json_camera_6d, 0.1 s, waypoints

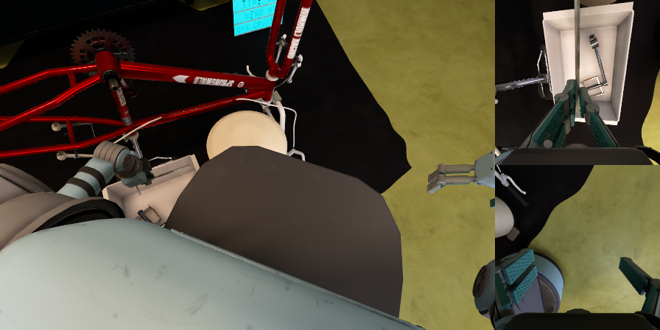R 475 65 593, 0 43 90, 94 32 -15, 120. L -315 45 828, -3 27 96, 37 90 -24, 5. Camera 1072, 0 -43 -90
{"right": {"position": [0.475, 0.065, 0.593], "rotation": [0.352, -0.844, 0.404, 0.936, 0.317, -0.151], "gripper": 0.120}, "left": {"position": [-0.315, 0.045, 0.828], "rotation": [0.929, -0.347, 0.130, 0.369, 0.897, -0.243], "gripper": 0.005}}

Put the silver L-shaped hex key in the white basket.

{"right": {"position": [0.475, 0.065, 0.593], "rotation": [0.351, -0.844, 0.405, 0.936, 0.317, -0.152], "gripper": 0.120}, "left": {"position": [-0.343, 0.114, 0.866], "rotation": [0.945, -0.235, 0.226, 0.279, 0.942, -0.186], "gripper": 0.000}}
